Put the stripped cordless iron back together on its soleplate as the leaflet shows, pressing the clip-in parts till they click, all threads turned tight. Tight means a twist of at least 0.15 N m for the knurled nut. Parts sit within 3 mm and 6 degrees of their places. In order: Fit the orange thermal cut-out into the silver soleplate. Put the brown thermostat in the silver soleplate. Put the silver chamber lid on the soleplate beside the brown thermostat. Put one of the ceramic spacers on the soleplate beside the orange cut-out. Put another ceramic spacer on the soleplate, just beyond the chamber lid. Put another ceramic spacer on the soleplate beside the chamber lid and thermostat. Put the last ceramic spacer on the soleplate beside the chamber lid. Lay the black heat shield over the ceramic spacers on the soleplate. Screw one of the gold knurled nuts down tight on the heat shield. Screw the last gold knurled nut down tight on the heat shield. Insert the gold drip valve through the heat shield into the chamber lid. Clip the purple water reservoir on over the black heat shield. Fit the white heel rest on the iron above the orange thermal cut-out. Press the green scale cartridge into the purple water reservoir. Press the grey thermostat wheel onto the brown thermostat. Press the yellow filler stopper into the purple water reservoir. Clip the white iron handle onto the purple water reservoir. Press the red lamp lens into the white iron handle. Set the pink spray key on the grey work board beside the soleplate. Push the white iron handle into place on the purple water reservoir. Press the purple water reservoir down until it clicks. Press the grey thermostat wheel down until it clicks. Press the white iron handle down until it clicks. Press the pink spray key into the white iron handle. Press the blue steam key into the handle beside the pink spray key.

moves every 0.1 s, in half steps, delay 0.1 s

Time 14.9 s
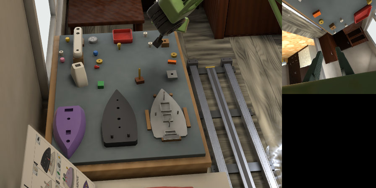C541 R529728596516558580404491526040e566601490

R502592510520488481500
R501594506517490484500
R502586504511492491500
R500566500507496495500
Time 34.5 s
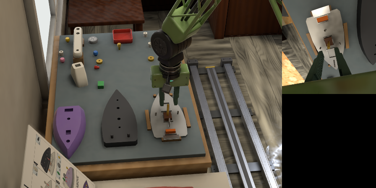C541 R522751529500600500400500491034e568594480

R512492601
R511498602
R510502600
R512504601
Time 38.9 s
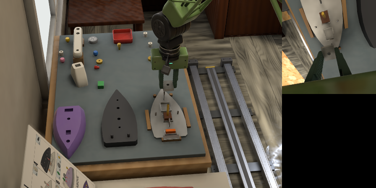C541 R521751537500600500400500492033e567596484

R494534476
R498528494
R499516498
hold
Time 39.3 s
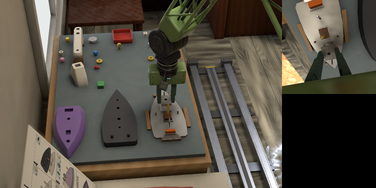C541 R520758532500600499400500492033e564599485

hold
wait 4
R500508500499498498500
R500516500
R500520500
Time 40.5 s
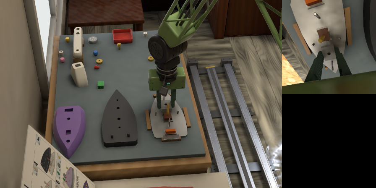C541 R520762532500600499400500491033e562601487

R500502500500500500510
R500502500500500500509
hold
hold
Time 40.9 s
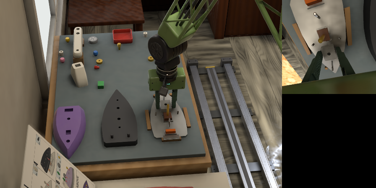C541 R520762532500600499400500491042e562601487

R500486504
R498464512
R496452532500502500500
R492458564500504500500
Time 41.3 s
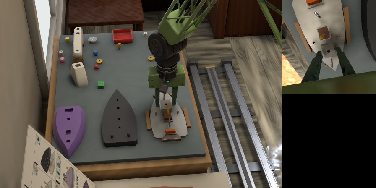C541 R520757534500600499400500491042e565599486

R490472589500506500484
R489482598500508500500
R488488599500510500500
R488494599500510500500
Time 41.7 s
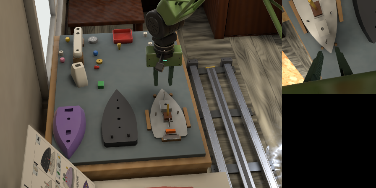C541 R517751553500600499400500497026e567604494

R488498599503508501500
R488498599503508501500
R488498599500510500500
R488502599500510500500
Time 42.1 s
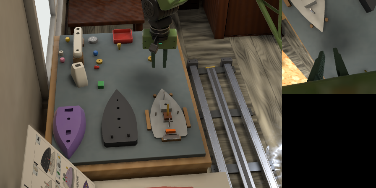C541 R515750575500600499400500504026e566613506

R488504601503510501500
R488504599503510501500
R488508599502508499500
R488510599500508500500
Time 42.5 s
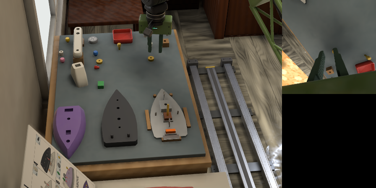C541 R512751597500600499401500511026e565626518

R489514596501508502500
R490522593503508501500
R490526574
R493530544
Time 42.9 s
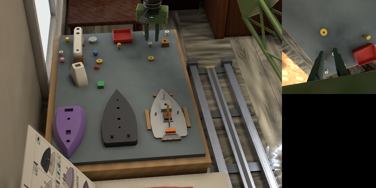C541 R510754618500600499401500517026e564643530

R498524520
R499518507
R501510502
hold
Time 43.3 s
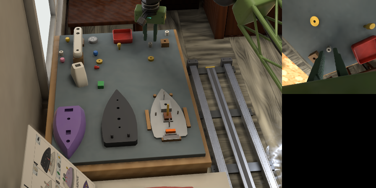C541 R509759622500600500401500517026e563647533

hold
R499500498
hold
hold
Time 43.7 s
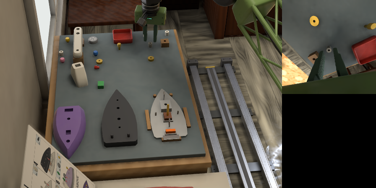C541 R509759622500600500401500517026e563647533

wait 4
R500514500500502500500
R502526499
R500528500500502500500
R500520500
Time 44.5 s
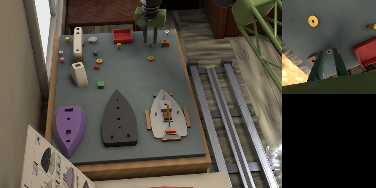C541 R510763622500600500402500518026e563649533

R500512500
R500506500
hold
R500500500500500500482
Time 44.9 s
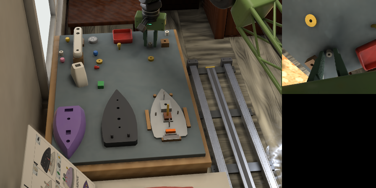C541 R510765622500600500402500519026e562649534

hold
hold
hold
hold
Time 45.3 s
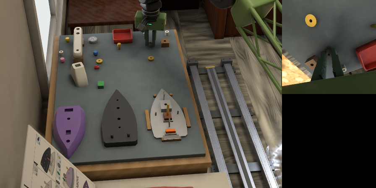C541 R510765622500600500402500519015e562649534

hold
hold
hold
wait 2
R501472497
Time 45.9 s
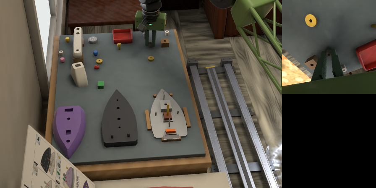C541 R510765622500600500402500519015e562649534

R501444491
R502424469
R505426446
R509436424
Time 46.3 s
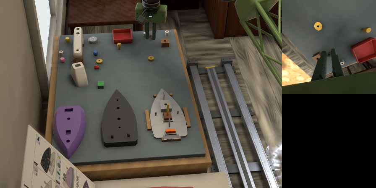C541 R510751615500600500402500519015e565637527

R510454411
R510474400
R510484396
R513492397
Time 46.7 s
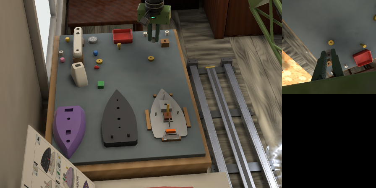C541 R512744594500600501402500519015e567619513

R511496398
R511498398
R512500395
R512500395
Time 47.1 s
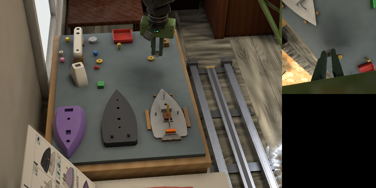C541 R515744571500600501402500519015e568607499

R511500398
R511500398
R513498397
R510498396
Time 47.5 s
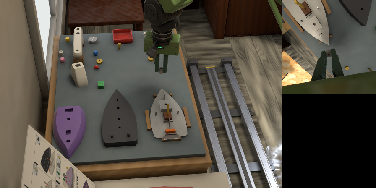C541 R517743548500600500402500519015e570597486

R510500396
R511504398
R512508399
R510516400
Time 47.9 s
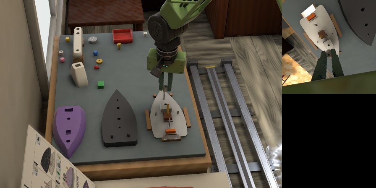C541 R520744525500600500402500519015e570590474

R510522407
R508528436
R505530465
R501524487
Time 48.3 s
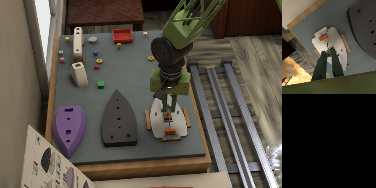C541 R521750510500600500402500518015e567589469

R500516496
hold
hold
hold
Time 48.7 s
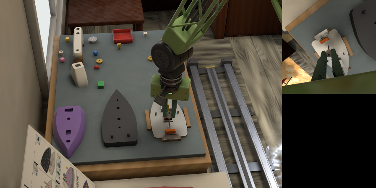C541 R521752510500600500402500519015e566590470

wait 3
R500502500
R500508500
R502512499
R503510501
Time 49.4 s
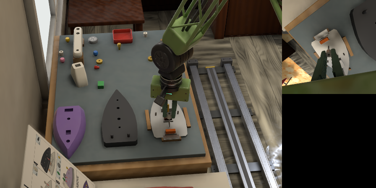C541 R521754510500600500402500518015e565591471

R501510502
R500510500
R500512500
R500510500
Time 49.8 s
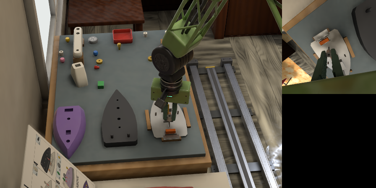C541 R522756510500600500402500518015e564592472

R500512500
R500512500
R500512500
R500510500
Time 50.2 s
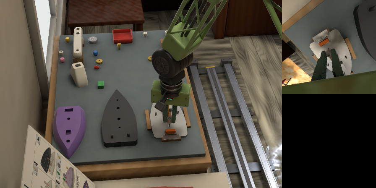C541 R522759510500600500402500518015e562593473

R500510500
R500510500
R500510500
R500510500
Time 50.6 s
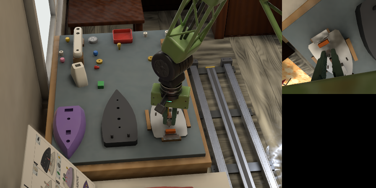C541 R522761510500600500402500518015e561595474

R500512500
R500512500
R500508500
hold
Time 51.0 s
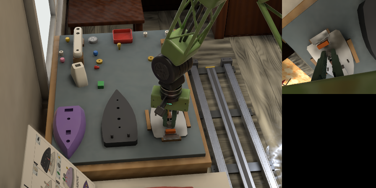C541 R522763510500600500402500518015e560596476

hold
R500502500500500500510
R500502500500500500509
hold
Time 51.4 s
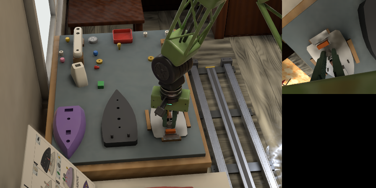C541 R522764510500600500402500518024e560596476

hold
R500492500
R500468500
R498444505
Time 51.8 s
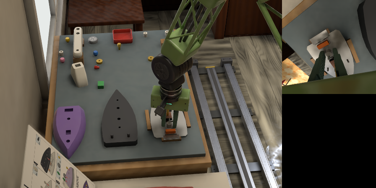C541 R522761510500600500402500518024e561594474

R489426520
R476422541
R465436561
R457458579500500500503
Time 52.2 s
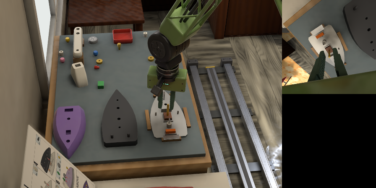C541 R517744518500600500402500518024e568589471

R456478590
R457488594
R457494594
R461498597
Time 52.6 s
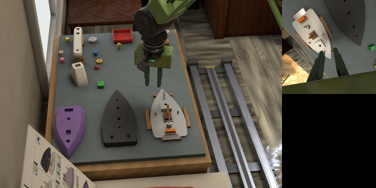C541 R507741539500600500402500518027e565596480

R465498597
R468500598
R470502599
R475502600
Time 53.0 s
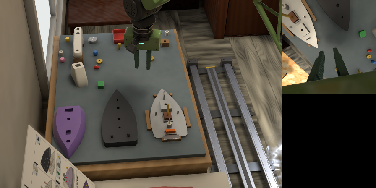C541 R500741561500600500402500519027e561606493

R479500600
R480500602
R485500602500498500500
R489498602
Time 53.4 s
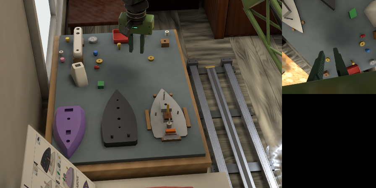C541 R496740583500600499402501518027e558619506

R494498603
R499498605503500501500
R503498603
R509498603
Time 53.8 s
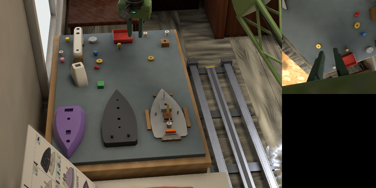C541 R496739606500600500402500518027e558633519

R515502602
R521508600
R526518598
R528534590
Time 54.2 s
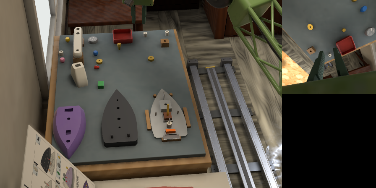C541 R500741629500600500402500518027e560652533

R525560570
R520576546
R510566524
R503546507
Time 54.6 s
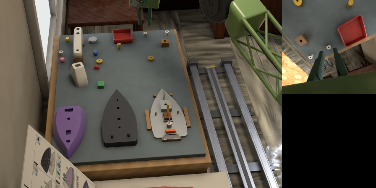C541 R505755640500600500402500518027e561667542

R500526500
R500514500
R500506500
hold
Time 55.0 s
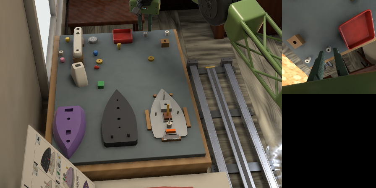C541 R505759640500600500402500518027e561668543

hold
hold
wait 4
R501514497
R501528497
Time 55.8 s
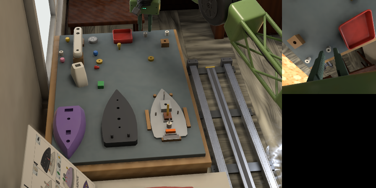C541 R505760640500600500402500518027e561668543

R501532497
R502524499
R500512500
hold
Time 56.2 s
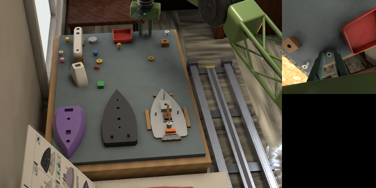C541 R505765640500600500402500518027e560670543

R500500500500500500481
R500500500
hold
hold
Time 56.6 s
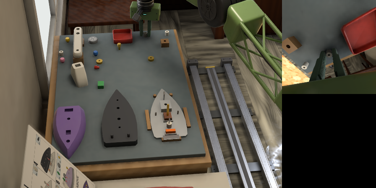C541 R505765640500600500402500518015e560670543

hold
hold
hold
hold
